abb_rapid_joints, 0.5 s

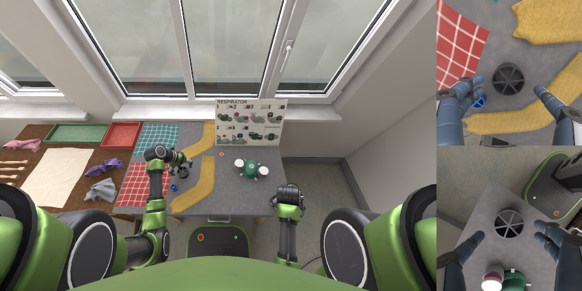R joints 12 -32 130 -26 -67 -136, 296 -312 830, 0 0 -100, -61 79 0, 83, tips 0 -51 145, 12 49 146, -12 50 147. L joints 8 -3 106 39 -91 109, 463 207 822, 0 0 -100, 38 -93 0, 83, tips 0 50 145, 12 -50 147, -12 -49 147. Torso joints 641. Base. Head 0 57. Camera 101 0 1633, 54 0 -84, 0 -100 0
T_ROB_R: MoveAbsJ [12.1,-32.4,129.9,-26.4,-67.2,-136.3], vmax, fine, tool0;
T_ROB_R: g_MoveTo 82.8;
T_ROB_R: Set_thumb [0.0,-50.6,145.4];
T_ROB_R: Set_index [11.5,48.9,146.4];
T_ROB_R: Set_middle [-11.5,49.8,146.7];
T_ROB_L: MoveAbsJ [8.4,-3.2,106.0,38.7,-91.0,108.8], vmax, fine, tool0;
T_ROB_L: g_MoveTo 82.9;
T_ROB_L: Set_thumb [0.0,50.5,145.4];
T_ROB_L: Set_index [11.5,-49.6,146.7];
T_ROB_L: Set_middle [-11.5,-49.4,146.6];
Set_torso [641.0];
Set_base [0.0,0.0,0.0];
Set_head [0.1,57.2];

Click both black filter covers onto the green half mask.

T_ROB_R: MoveAbsJ [11.8,-31.8,123.6,-28.7,-63.2,-131.2], vmax, fine, tool0;
T_ROB_R: g_MoveTo 83.2;
T_ROB_R: Set_thumb [0.0,-50.2,145.4];
T_ROB_R: Set_index [11.5,49.2,146.4];
T_ROB_R: Set_middle [-11.5,49.7,146.8];
T_ROB_L: MoveAbsJ [8.3,-3.4,101.3,38.8,-88.4,104.3], vmax, fine, tool0;
T_ROB_L: g_MoveTo 83.7;
T_ROB_L: Set_thumb [0.0,50.9,145.3];
T_ROB_L: Set_index [11.5,-50.0,146.7];
T_ROB_L: Set_middle [-11.5,-49.6,146.6];
Set_base [0.2,0.0,0.0];
